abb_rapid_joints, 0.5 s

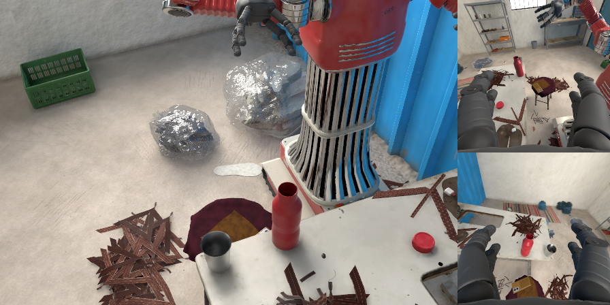R joints 93 118 -40 137 -91 60 -68, 379 -468 1223, 92 -10 -37, 0 -97 24, 125, tips 18 -71 147, 18 70 147, -18 70 147, -18 -70 147. L joints 69 26 -20 104 -70 85 -119, 476 45 1179, -8 -95 -31, -99 12 -11, 126, tips 18 74 147, 18 -74 147, -18 -74 147, -18 74 147. Torso joints 342. Camera 1238 -830 1816, -68 19 -71, 33 94 -6
T_ROB_R: MoveAbsJ [92.6,118.1,-40.4,137.2,-90.6,60.0,-68.4], vmax, fine, tool0;
T_ROB_R: g_MoveTo 124.7;
T_ROB_R: Set_thumb [18.4,-70.5,146.8];
T_ROB_R: Set_index [18.4,70.2,147.0];
T_ROB_R: Set_middle [-18.4,70.2,147.0];
T_ROB_R: Set_ring [-18.4,-70.2,147.0];
T_ROB_L: MoveAbsJ [69.3,26.2,-19.8,104.3,-70.1,84.9,-119.4], vmax, fine, tool0;
T_ROB_L: g_MoveTo 126.1;
T_ROB_L: Set_thumb [18.4,74.0,146.6];
T_ROB_L: Set_index [18.4,-74.1,146.5];
T_ROB_L: Set_middle [-18.4,-74.1,146.5];
T_ROB_L: Set_ring [-18.4,74.1,146.5];
Set_torso [342.5];

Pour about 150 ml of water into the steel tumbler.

T_ROB_R: MoveAbsJ [88.2,113.0,-50.2,136.7,-103.5,49.6,-61.9], vmax, fine, tool0;
T_ROB_R: g_MoveTo 112.8;
T_ROB_R: Set_thumb [18.4,-63.9,146.9];
T_ROB_R: Set_index [18.4,64.8,147.0];
T_ROB_R: Set_middle [-18.4,64.8,147.0];
T_ROB_R: Set_ring [-18.4,-64.8,147.0];
